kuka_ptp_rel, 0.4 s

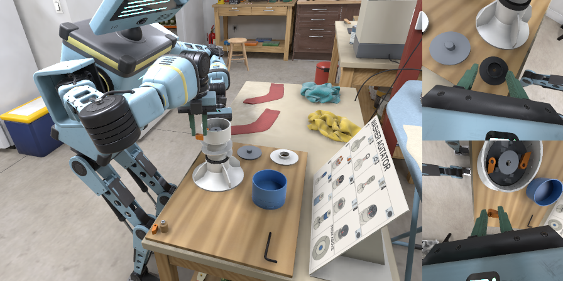R joints 124 43 -84 124 -79 97 -25, 396 -160 1006, 0 -1 -100, 95 30 0, 24. L joints 84 63 -90 134 -124 36 4, 371 118 825, 23 -66 -72, -95 -33 0, 62. Torso joints 406. Camera 698 -890 1443, -29 81 -51, 95 31 -5

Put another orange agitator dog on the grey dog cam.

R: PTP_REL {A1 0.21, A2 -11.34, A3 0.48, A4 -11.09, A5 -0.10, A6 1.03, A7 0.47}
R: GRIP(19.1)
L: PTP_REL {A1 -0.98, A2 -0.53, A3 -0.52, A4 -0.89, A5 -0.71, A6 -0.57, A7 -0.04}
SET_torso({t1 6.0})
